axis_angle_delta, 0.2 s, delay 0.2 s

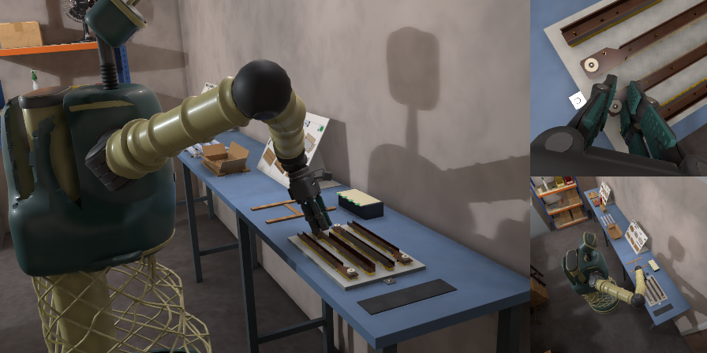R 606 -204 50, 30 -20 -93, -54 -84 0, 17. Base. Camera 272 -1576 619, 13 95 -28, 99 -15 -7

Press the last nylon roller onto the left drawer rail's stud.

position: 0.0 0.0 0.0; gripper: 3.1
base: 0.0 0.0 0.0
